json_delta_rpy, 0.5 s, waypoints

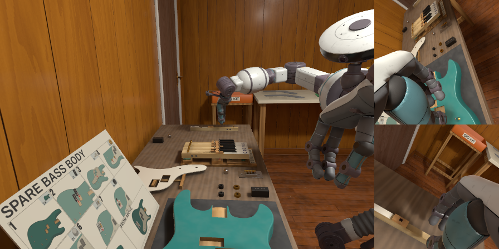R 654 -568 66, 1 0 -100, 6 -100 0, 19, tips 22 38 153, 33 77 155, 9 78 155. L 382 499 264, 24 24 -94, -40 91 13, 20, tips 21 -38 153, 34 -78 154, 9 -78 155. Base. Camera 551 972 490, 19 -94 -28, -98 -19 -4

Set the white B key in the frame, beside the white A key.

{"right": {"position": {"x": 0.0, "y": -1.2, "z": -25.8}, "rotation": {"roll": -0.1, "pitch": 0.1, "yaw": 0.1}, "thumb": {"thumb_x": 0.1, "thumb_y": -0.2, "thumb_z": 0.0}, "index": {"index_x": 0.0, "index_y": -0.1, "index_z": 0.0}}, "left": {"position": {"x": -0.1, "y": -0.1, "z": 0.0}, "grip": 0.17, "thumb": {"thumb_x": 0.0, "thumb_y": -0.1, "thumb_z": 0.0}, "index": {"index_x": 0.2, "index_y": 0.3, "index_z": 0.0}, "middle": {"middle_x": 0.0, "middle_y": -0.1, "middle_z": 0.0}}, "base": {"forward": 0.0, "left": 0.1, "turn_left": 0.0}}
